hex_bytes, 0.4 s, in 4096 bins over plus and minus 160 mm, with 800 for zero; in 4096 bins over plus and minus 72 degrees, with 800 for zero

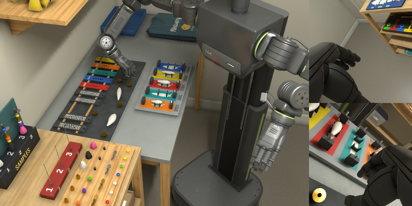R -153 1040 1365, 2 100 -2, 92 -2 -40, 21, tips 13 16 104, 13 63 106, 5 37 62, -8 34 55, -18 33 50. L 296 789 638, 0 100 0, 64 0 77, 81, tips 13 10 103, 18 -89 104, 3 -90 105, -11 -90 102, -24 -88 86. Base. Camera 1963, -1 67 74, 100 2 0

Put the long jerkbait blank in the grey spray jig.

61C68093C7EB80F5C1BD78008008008008008008008008008008008008008008008007FC802800800800000800800800800800800800800800800800800800800800800800800
